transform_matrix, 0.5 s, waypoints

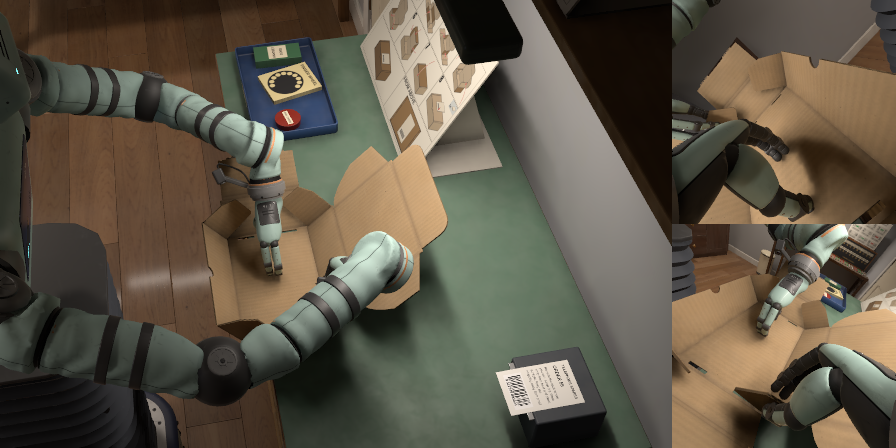R 550 -108 868, -31 -13 -94, 2 99 -14, 14, tips 13 22 105, 18 48 105, 4 50 105. L 469 49 814, 0 0 -100, -3 100 0, 51, tips 12 -7 104, 17 -70 105, 3 -71 105. Base. Camera 399 -1007 2095, 12 65 -75, 98 -19 -1
right matrix: -0.950 0.022 -0.310 0.550 0.063 0.990 -0.125 -0.108 0.304 -0.139 -0.942 0.868; gripper: 0.014; thumb: 0.013 0.022 0.105; index: 0.018 0.048 0.105; middle: 0.004 0.050 0.105
left matrix: -1.000 -0.030 0.004 0.469 -0.030 1.000 -0.002 0.049 -0.004 -0.002 -1.000 0.814; gripper: 0.051; thumb: 0.012 -0.007 0.104; index: 0.017 -0.070 0.105; middle: 0.003 -0.071 0.105
base: 0.000 0.000 0.000

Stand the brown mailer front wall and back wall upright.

right matrix: -0.950 0.022 -0.312 0.551 0.064 0.990 -0.125 -0.110 0.306 -0.139 -0.942 0.868; gripper: 0.003; thumb: 0.013 0.028 0.104; index: 0.018 0.042 0.105; middle: 0.004 0.044 0.105
left matrix: -1.000 -0.029 0.000 0.468 -0.029 1.000 0.000 0.050 0.000 0.000 -1.000 0.806; gripper: 0.052; thumb: 0.013 -0.007 0.104; index: 0.018 -0.072 0.105; middle: 0.003 -0.072 0.105
